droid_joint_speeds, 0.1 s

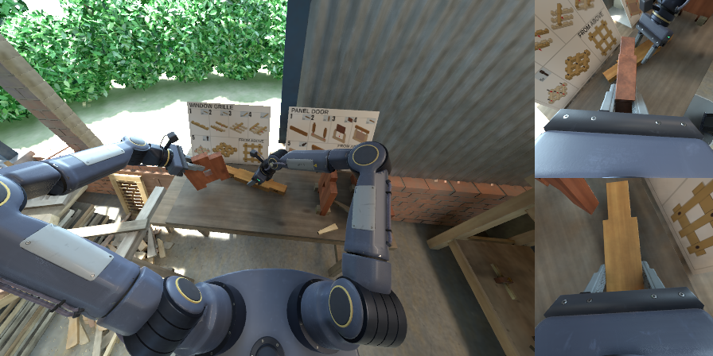R joints 7 67 35 81 130 -29 -20, 588 56 40, 24 51 -83, 91 -42 0, 60. L joints 45 28 35 95 13 45 83, 536 255 201, 38 -60 -71, -90 -42 -14, 24. Torso joints 561. Base. Camera 50 0 719, 62 -2 -78, -2 -100 0

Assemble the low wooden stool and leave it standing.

[-0.04, -0.23, 0.09, 0.03, 0.17, -0.19, -0.03, 0.55, 0.00, -0.01, 0.00, 0.01, 0.00, 0.00, 0.00, 1.00, 0.000, 0.000, 0.000, 0.00]
